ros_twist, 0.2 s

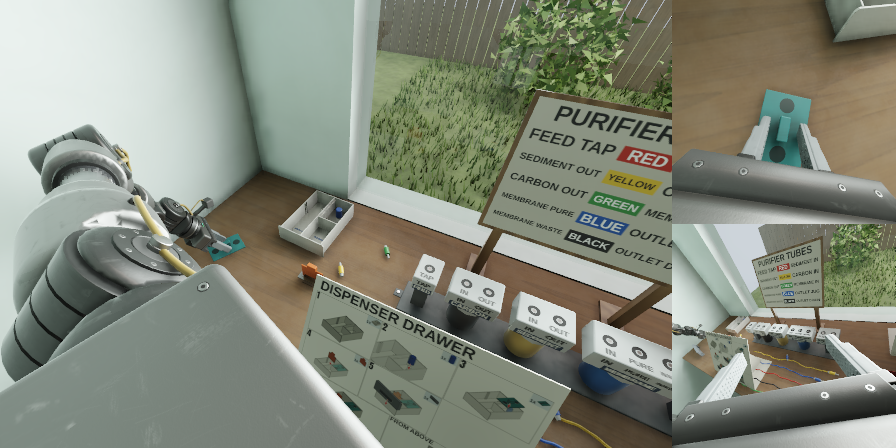R 411 -459 462, 58 74 -35, 76 -64 -10, 110. L 292 750 20, 51 -9 -86, -17 -99 0, 38. Base. Head 46 45. Camera 106 58 740, 49 50 -71, 72 -70 0

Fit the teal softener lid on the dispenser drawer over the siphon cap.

right_twist: {linear: {x: 0.000, y: 0.000, z: 0.000}, angular: {x: 0.00, y: 0.00, z: 0.00}}
right_gripper: {position: 0.110}
left_twist: {linear: {x: 0.000, y: 0.000, z: 0.000}, angular: {x: 0.00, y: 0.00, z: 0.00}}
left_gripper: {position: 0.000}
cmd_vel: {linear: {x: 0.000, y: 0.000}, angular: {z: 0.00}}
head: {pan: 0.00, tilt: 0.00}
